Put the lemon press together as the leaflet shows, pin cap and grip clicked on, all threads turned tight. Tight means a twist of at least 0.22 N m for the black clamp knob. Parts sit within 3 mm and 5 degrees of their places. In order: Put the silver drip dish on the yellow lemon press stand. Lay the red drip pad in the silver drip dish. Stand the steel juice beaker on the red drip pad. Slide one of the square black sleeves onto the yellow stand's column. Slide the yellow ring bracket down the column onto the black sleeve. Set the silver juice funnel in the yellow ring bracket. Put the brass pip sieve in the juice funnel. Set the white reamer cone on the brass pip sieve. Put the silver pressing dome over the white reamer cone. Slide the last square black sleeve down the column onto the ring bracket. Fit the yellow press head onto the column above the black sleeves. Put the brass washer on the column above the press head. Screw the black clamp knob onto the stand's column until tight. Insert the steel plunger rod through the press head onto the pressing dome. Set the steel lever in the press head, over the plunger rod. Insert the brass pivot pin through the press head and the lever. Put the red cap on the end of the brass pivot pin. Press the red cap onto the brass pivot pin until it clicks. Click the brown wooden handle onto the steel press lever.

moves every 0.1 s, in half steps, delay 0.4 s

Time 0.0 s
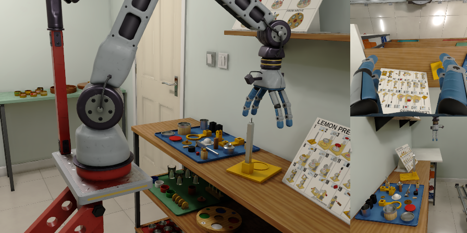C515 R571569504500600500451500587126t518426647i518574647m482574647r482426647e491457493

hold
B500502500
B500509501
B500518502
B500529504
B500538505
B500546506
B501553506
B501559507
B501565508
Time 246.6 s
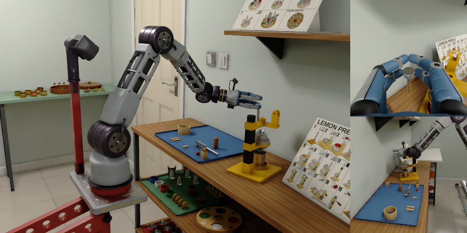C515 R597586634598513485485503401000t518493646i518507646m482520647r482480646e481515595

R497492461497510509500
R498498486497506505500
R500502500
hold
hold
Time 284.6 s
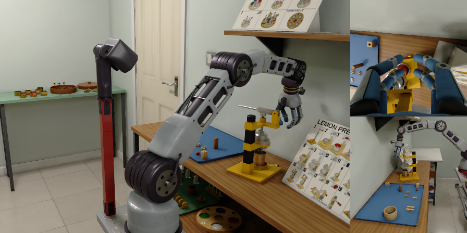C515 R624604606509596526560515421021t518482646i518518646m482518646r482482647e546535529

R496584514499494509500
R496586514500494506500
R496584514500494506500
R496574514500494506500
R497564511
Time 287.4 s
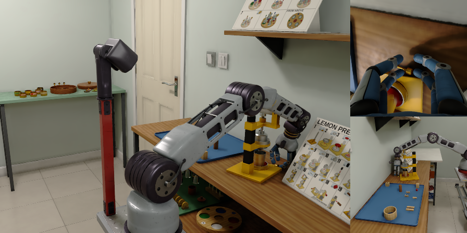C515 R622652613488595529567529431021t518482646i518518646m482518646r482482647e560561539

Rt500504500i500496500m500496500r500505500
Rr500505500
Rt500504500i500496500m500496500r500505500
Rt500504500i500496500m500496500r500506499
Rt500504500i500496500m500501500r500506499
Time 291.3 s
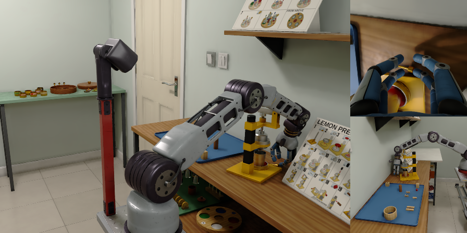C515 R623649614491594532564530429019t518483647i518518647m482517647r482483647e560559538

hold
hold
R500502500m500501500
hold
hold
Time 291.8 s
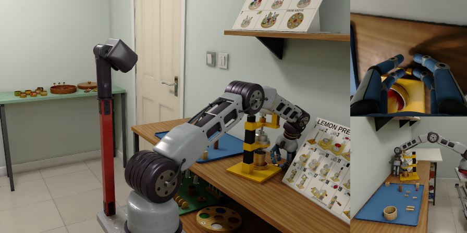C515 R623652614491594532564530429019t518483647i518518647m482517647r482483647e560560538

Rt500503499i500497499m500498500r500503500
Rt500506498i500492497m500494498r500507498
Rt500512495i500483493m500485494r500516493
Rt500515494i500479491m500480491r500521490
Rt500508497i500489495m500486494r500515494
Rt500493503i500509504m500502502r500497502
Rm500505503r500495503
Ri500508504r500493505
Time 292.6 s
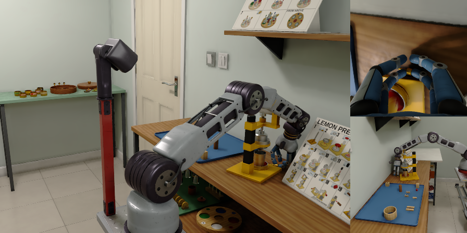C515 R623652614491594532564530429000t518492644i518506643m482513645r482488645e560560538

Rr500493504
Rm500501500
Rm500499500
hold
Rr500500501
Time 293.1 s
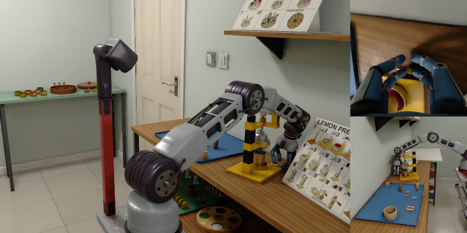C515 R623652614491594532564530429011t518486646i518513646m482515647r482485647e560560538

Rr500501500
Rr500502500
Rr500502499
Rr500503499
hold
Rr500503499
Rr500504499
Rm500500499r500504498
hold
hold
Rm500499500r500503499
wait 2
Rt500497500i500503500m500502500r500500499
Rm500503500r500499500
hold
Rm500503501r500499501
Rr500498501
Rm500503501
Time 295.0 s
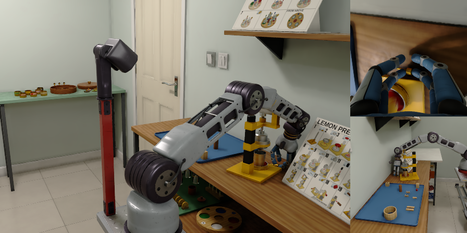C515 R623652614491594532564530429013t518485646i518514647m482515646r482486646e560560538

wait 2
R503500497499500498500m500503501
R505500496499500496500m500504501
R506500494
R507500496501498496500
R506500494501500496500
R507500496498500494500
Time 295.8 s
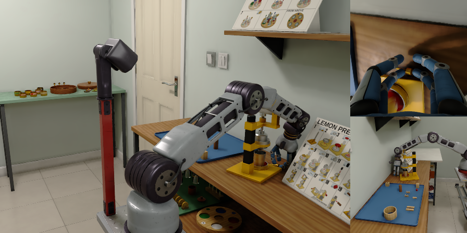C515 R624652614491595531564529429018t518483646i518517647m482516646r482483647e560560538

R507500496499500496500
R507502496499500496500m500502501
R506500494501500496500
R505500496500500494500m500501501
R507500496
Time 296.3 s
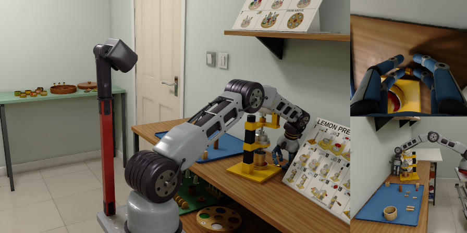C515 R625652612495595531565526429018t518483646i518517647m482518647r482483647e560559538

R507500496499500496500
hold
R500502500499500498500r500501499
R500502500m500500499
Rm500499500
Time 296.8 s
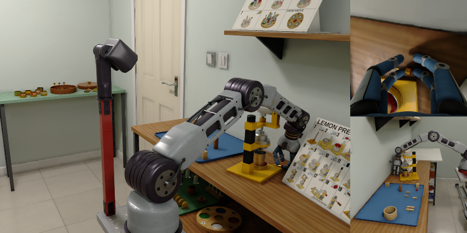C515 R627652611498595531566524429018t518483646i518517647m482518647r482482647e559558537

hold
Rm500499500
Rr500500501
R502500499499500498500
R505500496501500496500
R508500493500500494500
R510500493498500494500r500501500
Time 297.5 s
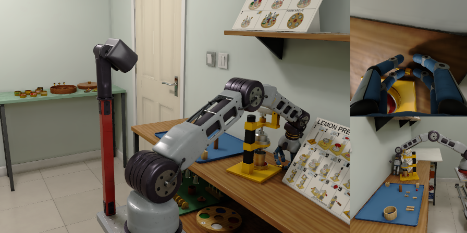C515 R627652611499595530566523429018t518483646i518517647m482517647r482483646e559557537

R508502493498502494500r500502500
R509502495498502494500
R508502493500500494500r500503499
R509502495498500494500
R506502494498500494500
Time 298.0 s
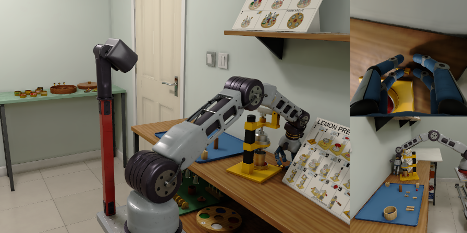C515 R629651610502595530567521429018t518483646i518517647m482517647r482482647e559556536

R507500496498500494500
R508500493498500494500r500502500
R509500495498500494500
R509500495498500494500
R507500496496502493500
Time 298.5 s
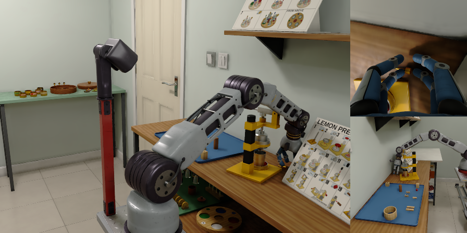C515 R631651608507595529567517428018t518483646i518517647m482517647r482483646e558555536

R506500494496502493500
R507500496r500501500
R507500496499500496500
hold
hold
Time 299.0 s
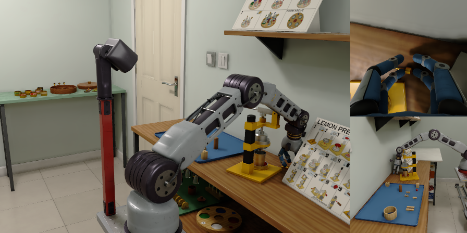C515 R633651607511596527568513428018t518483646i518517647m482517647r482484646e558554535

Rr500499500
hold
R500498500t500497500i500503500m500503500r500496500
R498492501r500495501
R498486501r500496500
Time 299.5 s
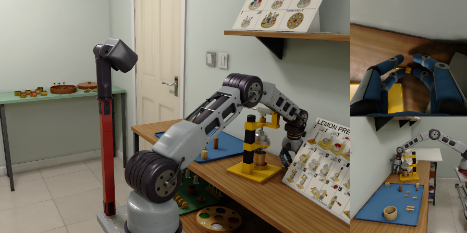C515 R634651606514596526568510427018t518483646i518517647m482517647r482484646e558553536

R499482502r500499500
R500482500500496500500
R498486501498490501500
R498492499496482499500
R496498499493472498500
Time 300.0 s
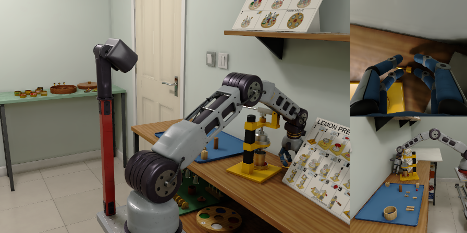C515 R634649606514596526568510427023t518480646i518519647m482520647r482480647e557553535

R495500497491466497500
R496502499491466497500
R496502499491466499500
R498500499491466499500
R497500497493466498500
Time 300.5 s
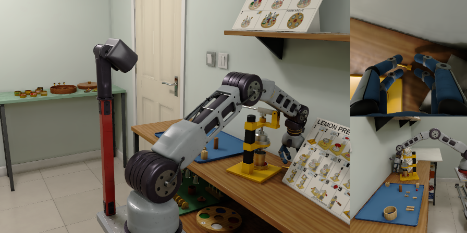C515 R633646606512596525576507435023t518480646i518520647m482520647r482480647e557552535

R495500497493468496500
R495500497493470498500
R496500499491470499500
R498500499493470498500
R496500499493470496500
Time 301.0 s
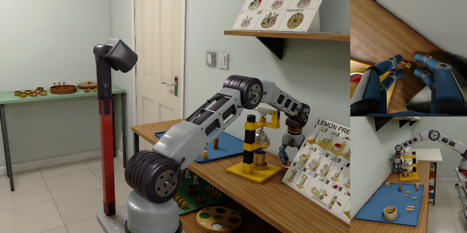C515 R632647606507598520592501460023t518480646i518520647m482520647r482480647e558555536

R498500499493470498500
R501502498493468498500
R505502494494466500500
R506500492494466500500
R506502492494466500500
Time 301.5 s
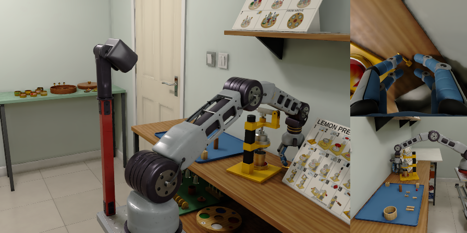C515 R631647605505599515599497486023t518480646i518520647m482520647r482480647e558557538

R506500494494466500500
R506502494494466500500
R506502494494468500500
R506502492494468500500
R504502493494468500500
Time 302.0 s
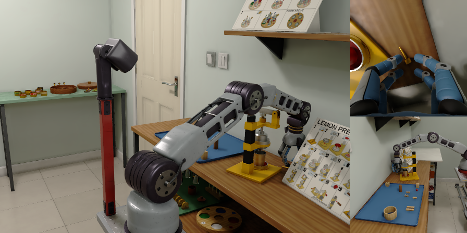C515 R632647604502599511599497515023t518480646i518520647m482520647r482480647e560561539

R505502494496468499500
R505500494496472499500
R505500494496474499500
R505502494496478499500
R501502498498486499500
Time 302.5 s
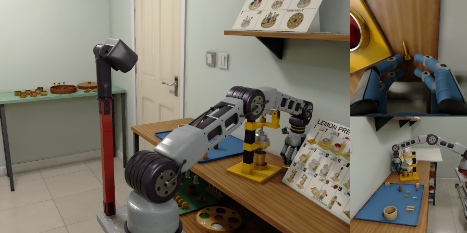C515 R633647602500600505590498543023t518480646i518520647m482520647r482480647e562566540

R500500500498494501500
R500498500
hold
hold
R500518500499502498500
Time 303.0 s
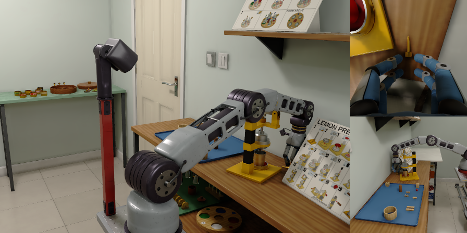C515 R634648600500600502580499560023t518480646i518520647m482520647r482480647e562568540

R498536501499504498500
R498538501
R500522500
R500510500
hold
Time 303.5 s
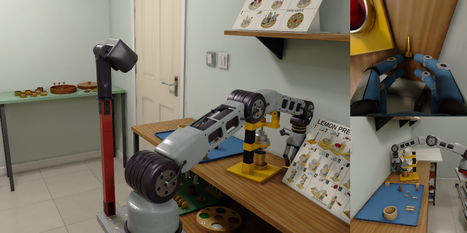C515 R634648600500600501580499560023t518480646i518520647m482520647r482480647e562569541

hold
Rt500503500i500496500m500496500r500503500
Rt500504500i500495500m500495500r500505500
Rt500504500i500495500m500495500
Rt500504500i500494500m500495500r500505500
Rt500504500i500494500m500495500r500505500
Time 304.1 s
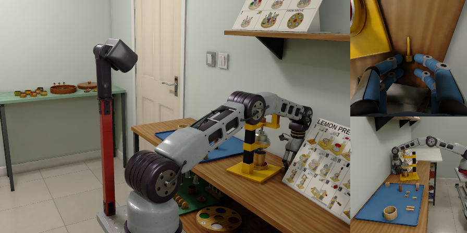C515 R634654600500600501580499559023t518480646i518520647m482520647r482480647e563570541

Rt500499500i500499500m500495500r500505500
Rm500495500r500505500
Ri500500499m500495500r500505500
Rm500495500r500505500
Rm500495500r500505500
